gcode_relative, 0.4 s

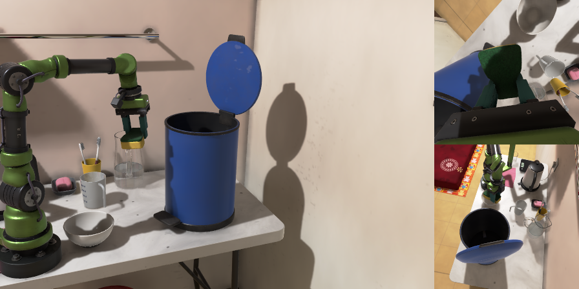R 311 -166 319, 10 -7 -99, -29 95 -10, 40. Camera -753 -859 747, 87 35 -34, 38 -92 4

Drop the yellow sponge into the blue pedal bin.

G91 G1 X28.9 Y-29.5 Z88.3 A-1.0 B-7.9 C-14.0 S37.8
